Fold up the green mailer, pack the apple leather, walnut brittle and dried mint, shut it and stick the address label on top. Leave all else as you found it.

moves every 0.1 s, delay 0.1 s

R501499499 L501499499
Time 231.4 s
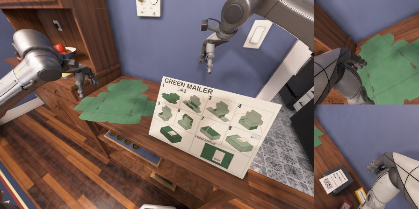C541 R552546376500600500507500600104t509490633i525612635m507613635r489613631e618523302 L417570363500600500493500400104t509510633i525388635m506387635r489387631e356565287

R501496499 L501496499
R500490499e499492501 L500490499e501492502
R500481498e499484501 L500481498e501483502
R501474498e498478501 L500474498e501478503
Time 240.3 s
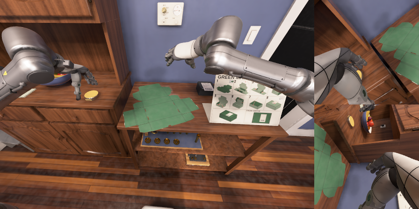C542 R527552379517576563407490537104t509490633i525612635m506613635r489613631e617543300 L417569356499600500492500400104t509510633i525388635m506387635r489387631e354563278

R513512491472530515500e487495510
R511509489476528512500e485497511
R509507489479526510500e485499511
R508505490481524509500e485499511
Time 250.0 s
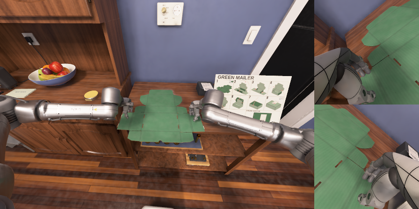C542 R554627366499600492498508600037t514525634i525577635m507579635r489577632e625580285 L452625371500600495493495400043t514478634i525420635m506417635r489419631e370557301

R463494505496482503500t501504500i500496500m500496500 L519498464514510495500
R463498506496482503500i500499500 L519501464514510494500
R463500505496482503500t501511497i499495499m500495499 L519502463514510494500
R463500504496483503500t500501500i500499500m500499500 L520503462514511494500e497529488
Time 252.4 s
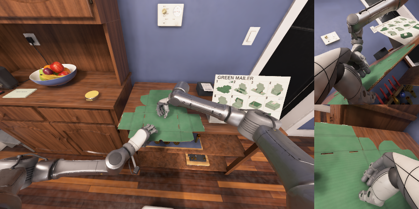C542 R507633375499597476430516569020t515531634i525569635m506567634r489567630e593582309 L491634337544571555457570443044t514480634i525420635m506420635r489419632e373606277

Rm499509505r499509503 L503480505488492503500t501496500
Rr499509503 L503480508486492503500t501495500
Ri500502500m500510505 L502484510487493502500e511480532
Rr500508503 L502487510489494501500t501493500
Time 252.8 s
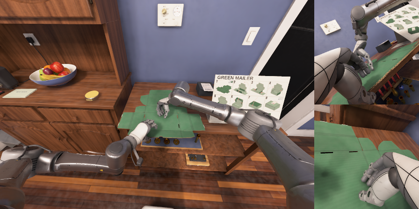C542 R507633375499597477430516569020t515531634i525569636m506567634r488569631e593582309 L491627339536581547463558428046t513481634i525420635m506420635r489419632e375602285

Rm500511505 L501489511490494501500
Rm500512506r500509503 L502491511490494500500t501492499
L502492513490494500500
Rm499513506 L502493515490494500500t501492499
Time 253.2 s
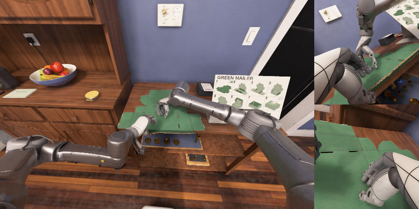C542 R507633375499597477430516570020t515532634i525569635m507567634r488569631e594582310 L490624343533586538468549419045t513481635i525420635m506420635r489419632e378597293

L502494516489494500500
Rm499514506r500509503 L501494516489494499500e508480521
L501496517490495498500t502491499
Rm499515507 L500498518490495498500t502490499
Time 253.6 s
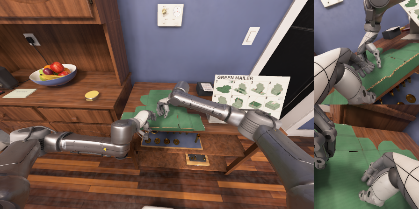C542 R507633375499597477430516570021t515532634i525570635m507567634r489569631e593581310 L490621349532591526477534409046t513482634i525420635m506420635r489419632e380591299

Rr500510503 L500500518490495497500t502489499
Ri500499500m499516506 L500501520490495497500
Ri500499500m499516506 L500505524487495495500t502488498
L500509527485496494500
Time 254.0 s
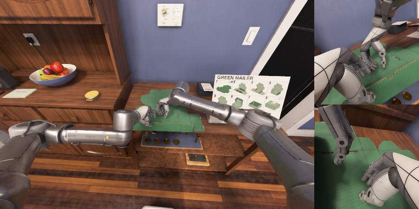C542 R507633375499597477430516570022t515532634i525570636m506568635r489570631e593581309 L490621355534593516483523404044t513480635i525420635m506420635r489419631e381587302

Rm499516506 L500511525486496495500
L500512520488496496500e511491513
L500511514490496498500
L499510510493496500500
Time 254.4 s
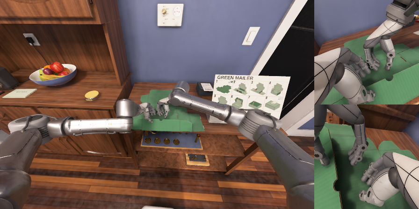C542 R507633375499597477430516570021t515532634i525570636m506569635r489571632e593581309 L490625364541591498490502400041t514477634i525420635m506420635r489419632e382583305

Rm499517506 L500507506496497501500t501493499
Rr500508502
hold
Rm500516506
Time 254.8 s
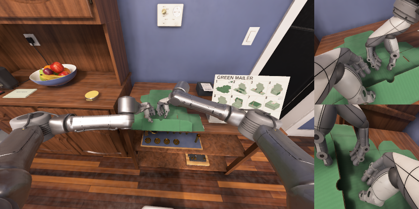C542 R507633376499597477430516570022t515532634i525570636m506569635r489571632e593581310 L490626365541591494493496400043t514479634i525420635m506420635r489419632e383581308

Rr500507502
Rm500517506
hold
L501504499501500501500t501496500i500502500m500502500r500502500
Rr499506502 L506498490504501505500t500499500i500505500m500505500r500505500
L510492479506502510500t500500501
L510491473504501514500t500496500i500501500m500501500r500505500
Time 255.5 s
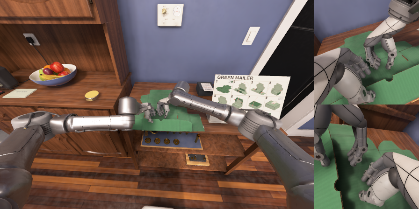C542 R507633375499597477430516570021t515532634i525570636m507569635r489571631e593581310 L490626364538592495493498400040t514478634i525422635m506422635r489421631e384581308

Rm499519506 L508496473502501516500t501492499i500501500
L509504476502502515500t501489498i500503499m500501499r500503500
L511511479503503513500t501490498i500504499m500503499r500503500
L512516480503504512500t500492498i500504499e528502514
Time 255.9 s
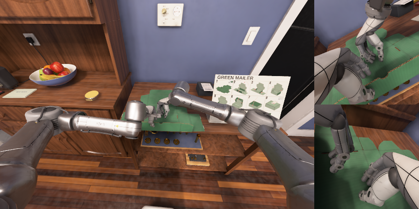C542 R507633375499597477430516570021t515532634i525570636m506569635r489571631e593581309 L493624352518598500491502400031t515472633i525426635m506424635r489427631e391579314

Rm500519506 L512515482503504511500t500493499i500503500m500503500r500502500e526503512
L508509489502502507500t500494499i499504500m500503500r500502500e517502508
Rm500520506r500506502 Lt500494499i499504499m500503499
L501502499t500493499i499505499m500504500r500503500
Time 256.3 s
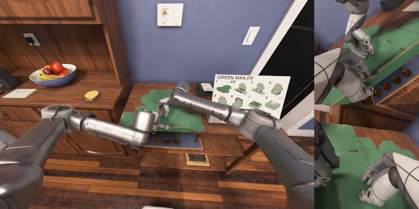C542 R507633375499597477430516570021t515532634i525570636m506569635r489571631e593581309 L496628347506600504487505401019t516464632i524430634m506428634r489430631e400580318

Lt500492498i500505499m500504499r500503500
Lt500492498i500504500
Rr499505502 Lt500491497i500505499m500504499r500503500
Rm500520506 Lt500492498i500504499
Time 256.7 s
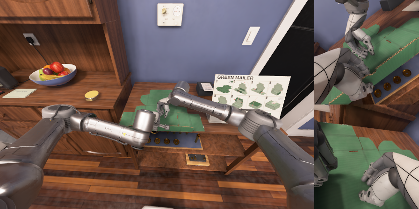C542 R507633375499597477430516570022t515532634i525570636m507569635r489571631e593581309 L496628346506600504487505401009t517459631i524436633m506432633r489433631e400580318

Lt500491497i500505499m500504500r500503500
Lt500491497i500504499m500503500
Rm500521506 Lt500490497i499505499m500504500r500503500
Lt500489496i499507498
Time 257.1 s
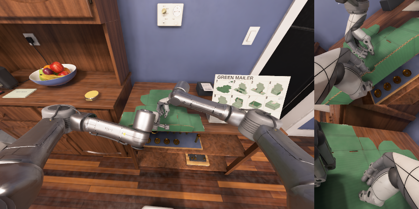C542 R507633375499597477430516570022t515532634i525570636m506569635r489571631e593581309 L496628346506600504487505401001t518455631i524439633m506437633r489436631e400580318

Rr499504502 Lt500488495i499508497m500503499r500503500
Lt500486495i499510497m500504499
Lt501485494i499511496r500502500
R504514497t500498500i500502500m499523506r499506502 Lt501484493i499512496m500504499r500502500
R502505498t499495500i500505500m499528505r499510502 Lt501482492i498513495m500505498r500502500
R500493499496502499500t499492500i500508500m499533504r500513501 Lt501481491
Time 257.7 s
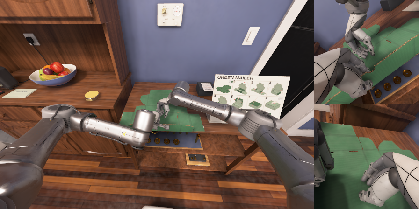C542 R507633375499597477430516570022t515532634i525570636m506569635r489571631e593581309 L496628347506600504487505401000t518454631i524439634m506440633r489440632e400580318

R500481500494505501500t498490500i500510500m499536502r500517500e486486511 Lt502479490i498514494r500501500
R500474499491508502500t498489500i500511500m500528498r500510499 Lt502478490i498515494m499505498r500501500
R501471499489511504500t498489500i500511500m501504497r500506499 Lt502477489
R502475499488513505500t498489500i500511500m501490498r500505499 Lt502476488i498517493m499506498
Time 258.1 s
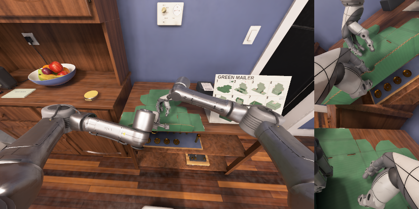C542 R507626374497595470434521573057t514521634i525581636m505606638r488588632e593576310 L496628346506600504487505401000t518454631i524440634m507440633r489441632e400580316

R503479500487515505500t498489500i500511500r501507499 Lt502476488i498518492m500507497r500506497
R502480500487515505500t498489499i500511500m500496499r500510500 L500502498t502475487i498519491m500508497
R502481500487515505500t498489499i500511500m500505499r500511500 L500497495498501501500t502473486i497520491
R502480500488514505500t498489499i500511499m500509499r500511500 L499488491496501501500t503472485r500504498
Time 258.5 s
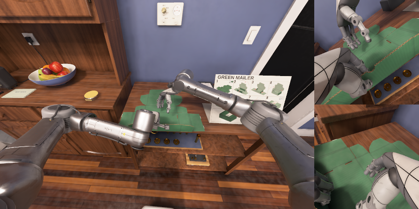C542 R507616374482588456448530580073t511507634i525595636m506597636r489596631e594573311 L496628346506600504487505401000t518453631i524440634m506441634r489442631e400580316

R503480499488514505500t498489500i500509500m500511500r500511500 L498473484493500501500t503470484r500503499
R503480499488514505500t498490499i500510499m500510500r500509500 L497461479490500501500t503469483i493520490m500508496
R505481498488515505500r500506500 L496455476489501501500t503469483e496466508
R507482498487515505500 L494454476488501501500t504469483r500505498e494464506
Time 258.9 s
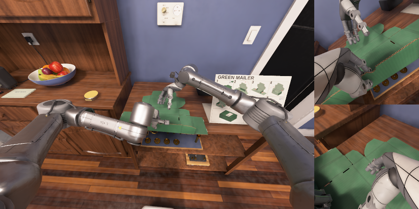C542 R507607374466577446462541583101t509493634i525609635m506610635r488610632e595570310 L494618340505600495486496401000t518454632i528441634m506441634r489441631e399573318

R511484497487515506500 L489454476488501501500t504469483e489464502
R515486497488514505500 L484456477488501501500t504468483e485465498
R518490495488514505500 L478462479489501501500t504468482m499508496e478469492
R520492495488514505500 L477469482490501501500t504468482i492519490
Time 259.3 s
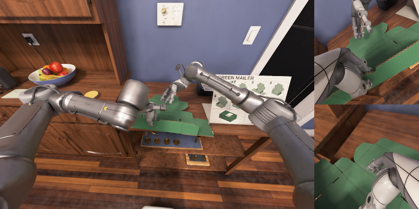C542 R511600373449564443476554581104t509490633i525612635m506613635r488613632e600569308 L489599331504598480485481403000t518455632i529442634m507441634r489440632e395558319

R521494495488514505500 L485482489t504468482
R522497495487515505500 L495494491497501500500t505468482
R523498495487515506500 Lt504469483
R523498494488514506500 Lt504469483r500501500
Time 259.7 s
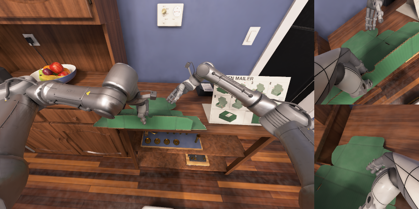C542 R518598372435551444487565575104t509490633i525612635m506613635r488613632e608571303 L483592327504596472486472405000t518454632i521441634m506442634r489443631e388550316

R523497493488514505500 Lt504469482
R522497493487514505500 Lt504469482
R521497494488514505500 Lt504469483
R521499493488514505500 Lt504469483
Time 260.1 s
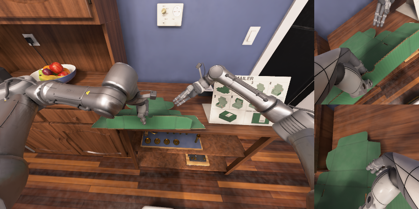C542 R527596370418534453497578562104t509490633i525612635m506613635r488613632e616572296 L483592327504596471486472405000t518454632i520440634m506442634r489444631e388550316

R522499493488515505500 Lt504469483
R523502493488514505500 Lt504469483
R523512491490511504500 Lt504469483
R522525491494507503500e501513495 Lt503469483
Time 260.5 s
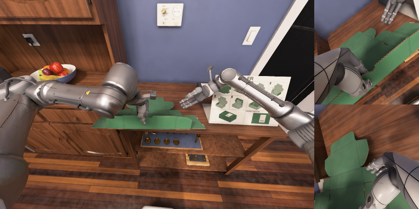C542 R536595368408521467503588548104t509490633i525612635m506613635r488613632e624573288 L483592327504596471486472405000t518454632i520440634m506442634r489444631e388550316

R514541491497503502500 Lt503469483r500500501
R506548493 Lt503469482
R500543494 Lt503469482
R499532495 Lt503469482i501522489r500497501
